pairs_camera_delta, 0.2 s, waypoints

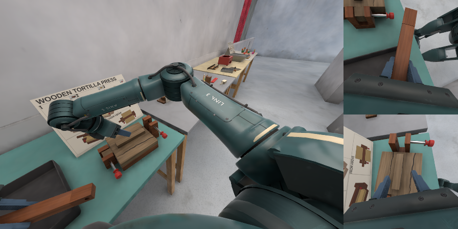R -208 69 479, 30 33 89, 87 29 -40, 58. L -368 257 290, 52 54 66, 38 55 -74, 34. Base. Head -31 37. Camera 495, 0 -80 -60

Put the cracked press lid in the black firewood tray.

R: position x=-27 y=-1 z=-4 rotation rx=-0.5 ry=+7.3 rz=+6.1 | L: position x=+0 y=-1 z=+0 rotation rx=+0.0 ry=+0.0 rz=-0.1 grip=-11 | base forward=+0 left=+0 turn_left=+0.0
